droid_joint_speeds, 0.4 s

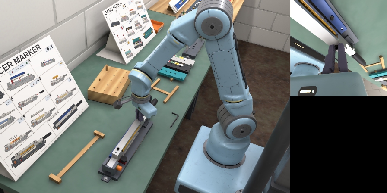R joints -30 19 -20 133 4 34 108, 405 75 945, 0 -1 -100, 89 -46 0, 8. Torso joints 519. Base. Camera 85 862 1717, 28 -73 -62, -90 -42 9

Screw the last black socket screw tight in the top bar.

[-0.46, 0.07, -0.57, 0.03, 0.40, 0.06, 1.55, 1.00, 0.000, 0.000, 0.000, 0.000]
